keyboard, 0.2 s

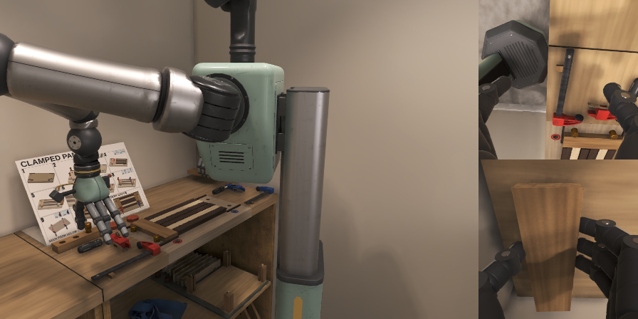R -155 496 1682, -5 100 4, -50 1 -87, 50, tips 0 -42 145, 23 27 147, 0 25 146, -23 24 146. L -369 390 797, 0 100 -1, -81 0 59, 99, tips 0 59 145, 23 -102 129, 0 -58 146, -23 -102 129. Base. Camera 1413, 0 24 97, 100 -1 0

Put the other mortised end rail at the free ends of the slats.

R> d6 r14 s27 q18 x15
